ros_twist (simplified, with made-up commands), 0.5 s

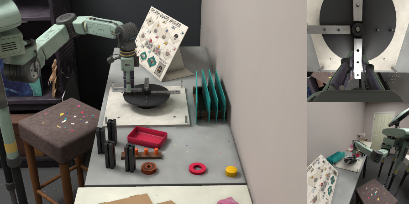R 629 -116 85, 0 0 -100, -49 -87 0, 19. Base. Camera -108 -1630 908, 43 77 -47, 87 -50 -2

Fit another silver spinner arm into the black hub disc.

twist: {linear: {x: 0.001, y: 0.001, z: -0.027}, angular: {x: 0.00, y: 0.00, z: 0.00}}
gripper: {position: 0.000}
cmd_vel: {linear: {x: 0.000, y: 0.000}, angular: {z: 0.000}}
